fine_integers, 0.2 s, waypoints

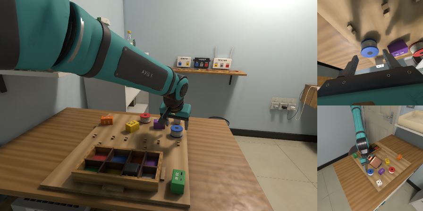R 683 -287 66, 46 -12 -88, 25 97 0, 72. Camera 58 -268 402, 92 9 -37, 11 -99 3
68289,-28696,6567,3329,26315,-897,7157

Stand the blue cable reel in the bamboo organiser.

68806,-28879,5499,3331,26319,-895,7157
